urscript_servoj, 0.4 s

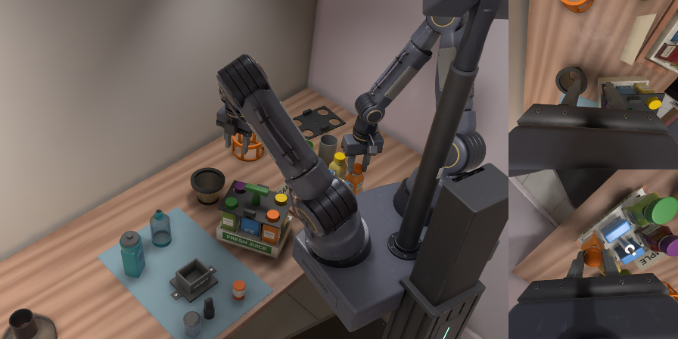R joints -9 36 11 133 -56 31 -90, 306 -111 902, -1 0 -100, 32 95 0, 33. L joints 5 39 12 95 -35 54 -31, 499 196 961, 0 0 -100, -84 -54 0, 46. Torso joints 575. Base. Camera -639 826 2092, 62 -38 -68, -49 -87 4
servoj([-0.1649, 0.6307, 0.1866, 2.3181, -0.9758, 0.5373, -1.5643]) # right
rq_move(179) # right
servoj([0.0896, 0.6733, 0.2065, 1.6559, -0.6023, 0.9390, -0.5392]) # left
rq_move(148) # left
set_torso([0.575])
set_base([0.000, 0.000, 0.0000])

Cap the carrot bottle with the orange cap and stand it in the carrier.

servoj([-0.2302, 0.6385, 0.1091, 2.3149, -0.9400, 0.4971, -1.2925]) # right
rq_move(190) # right
servoj([0.0897, 0.6749, 0.2067, 1.6530, -0.6017, 0.9409, -0.5402]) # left
set_base([0.000, 0.000, 0.0006])
